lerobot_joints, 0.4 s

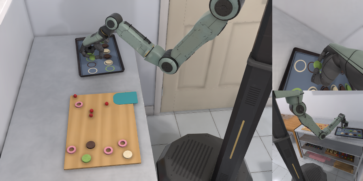R joints -1 24 96 9 -84 -12, 713 59 846, 2 1 -100, 97 26 2, 16, tips 22 31 129, 23 80 131, 8 53 84, -14 49 75. Torso joints 571. Base. Camera -112 1126 1796, 35 -66 -67, -89 -46 0
{"j1.pos": -0.7, "j2.pos": 24.4, "j3.pos": 96.3, "j4.pos": 9.0, "j5.pos": -83.6, "j6.pos": -12.0, "grip.pos": 14, "thumb_x.pos": 22.3, "thumb_y.pos": 30.9, "thumb_z.pos": 128.7, "index_x.pos": 23.0, "index_y.pos": 79.6, "index_z.pos": 130.6, "middle_x.pos": 7.8, "middle_y.pos": 52.5, "middle_z.pos": 84.5, "ring_x.pos": -13.5, "ring_y.pos": 48.7, "ring_z.pos": 75.1, "t1.pos": 571.2, "forward.pos": 0.0, "left.pos": 0.0, "turn_left.pos": 0.0}

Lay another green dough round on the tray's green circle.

{"j1.pos": 3.1, "j2.pos": 28.7, "j3.pos": 86.1, "j4.pos": 11.3, "j5.pos": -77.8, "j6.pos": -16.1, "grip.pos": 13, "thumb_x.pos": 22.2, "thumb_y.pos": 30.7, "thumb_z.pos": 127.8, "index_x.pos": 22.9, "index_y.pos": 78.8, "index_z.pos": 129.6, "middle_x.pos": 7.7, "middle_y.pos": 52.5, "middle_z.pos": 85.2, "ring_x.pos": -13.5, "ring_y.pos": 48.7, "ring_z.pos": 75.0, "t1.pos": 571.2, "forward.pos": 0.0, "left.pos": 0.0, "turn_left.pos": 0.0}
